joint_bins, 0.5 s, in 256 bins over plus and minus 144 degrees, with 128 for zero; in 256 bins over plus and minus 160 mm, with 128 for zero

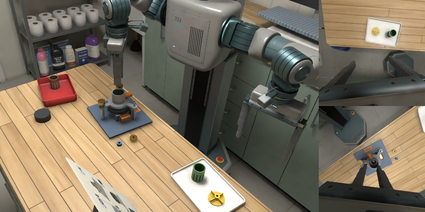R joints 131 14 -117 101 -53 71 125, 537 -13 169, 1 0 -100, 81 59 1, 38. L joints 111 74 -88 102 101 -110 29, 500 519 168, 0 -1 -100, 0 -100 1, 128. Torso joints 618. Camera 1188 658 777, -63 -47 -62, -63 78 5

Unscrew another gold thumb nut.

130 130 124 135 127 123 140 75 128 128 128 128 128 128 128 255 128
